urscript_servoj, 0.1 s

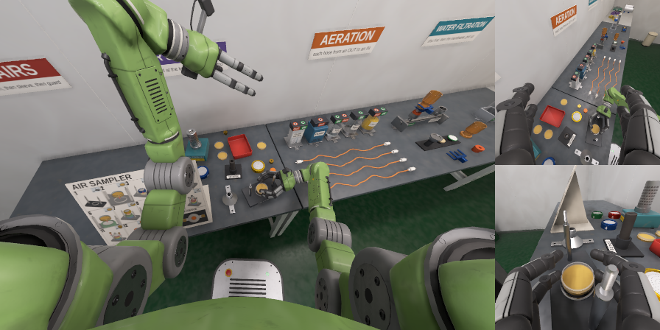R joints 12 -3 49 34 118 -136 33, 463 -55 62, -15 94 -31, 99 16 0, 40, tips 18 -28 146, 18 27 146, -18 33 146, -18 -33 146. L joints 1 25 67 76 118 -160 151, 547 43 530, 51 -64 -57, -78 -63 0, 126, tips 18 74 147, 18 -74 147, -18 -74 147, -18 74 147. Torso joints 707. Base. Camera 106 2 743, 57 2 -82, 3 -100 0
servoj([0.2178, -0.0558, 0.8487, 0.5927, 2.0624, -2.3666, 0.5772]) # right
rq_move(175) # right
set_thumb([0.018, -0.028, 0.146]) # right
set_index([0.018, 0.027, 0.146]) # right
set_middle([-0.018, 0.033, 0.146]) # right
set_ring([-0.018, -0.033, 0.146]) # right
servoj([0.0204, 0.4366, 1.1741, 1.3260, 2.0592, -2.8006, 2.6283]) # left
rq_move(0) # left
set_thumb([0.018, 0.074, 0.147]) # left
set_index([0.018, -0.074, 0.147]) # left
set_middle([-0.018, -0.074, 0.147]) # left
set_ring([-0.018, 0.074, 0.147]) # left
set_torso([0.707])
set_base([0.000, 0.000, 0.0000])

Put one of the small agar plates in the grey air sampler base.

servoj([0.2159, -0.0502, 0.8377, 0.5914, 2.0559, -2.3590, 0.5663]) # right
rq_move(174) # right
set_thumb([0.018, -0.029, 0.146]) # right
set_middle([-0.018, 0.027, 0.145]) # right
set_ring([-0.018, -0.027, 0.145]) # right
set_base([0.000, 0.000, 0.0001])
